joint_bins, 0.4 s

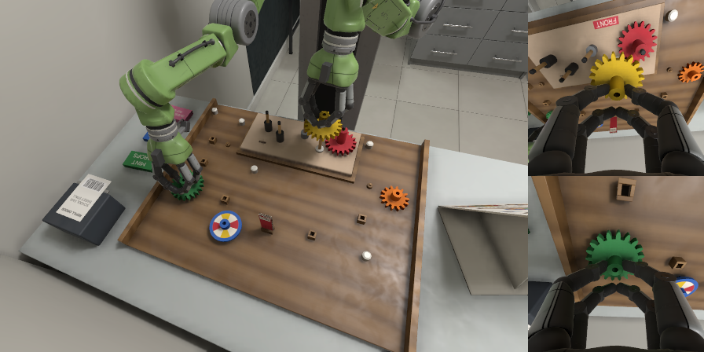R joints 6 2 52 49 38 -107 -69, 614 -237 56, 26 4 -96, -13 99 0, 16, tips 18 -17 146, 18 15 146, -18 7 143, -18 -7 143. L joints -27 -38 73 91 119 144 46, 407 53 161, 26 -6 -97, 20 98 0, 15, tips 19 16 146, 18 -15 146, -18 -6 143, -18 6 143. Torso joints 718. Base. Camera 838 122 596, -48 -26 -84, -35 93 -9

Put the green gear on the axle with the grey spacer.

128 128 128 128 128 128 128 2 128 128 128 128 128 128 128 128 128 128 128 128 128 130 123 130 131 124 131 2 128 128 128 128 128 128 128 128 128 128 128 128 128 128 128 128
